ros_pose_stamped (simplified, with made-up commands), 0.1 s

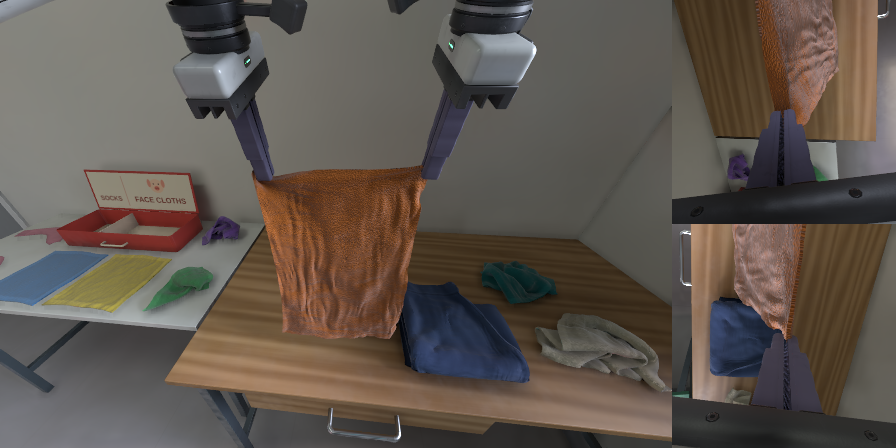R 506 -107 1277, 34 0 -94, 94 0 34, 3. L 507 158 1265, 34 0 -94, -94 0 -34, 2. Base. Head 5 32. Camera 159 8 1386, 84 8 -53, 9 -100 0
right_pose: {position: {x: 0.5065, y: -0.1069, z: 1.2768}, orientation: {x: 0.698, y: 0.695, z: 0.122, w: 0.121}}
right_gripper: {position: 0.0025}
left_pose: {position: {x: 0.5075, y: 0.1578, z: 1.2653}, orientation: {x: -0.695, y: 0.698, z: -0.121, w: 0.123}}
left_gripper: {position: 0.0023}
base: {forward: 0.0000, left: 0.0000, turn_left: 0.000}
head: {pan: 0.089, tilt: 0.559}

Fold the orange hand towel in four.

right_pose: {position: {x: 0.4782, y: -0.1074, z: 1.2701}, orientation: {x: 0.701, y: 0.700, z: 0.096, w: 0.099}}
right_gripper: {position: 0.0000}
left_pose: {position: {x: 0.4782, y: 0.1581, z: 1.2556}, orientation: {x: -0.699, y: 0.702, z: -0.095, w: 0.099}}
left_gripper: {position: 0.0000}
base: {forward: 0.0000, left: -0.0001, turn_left: 0.000}
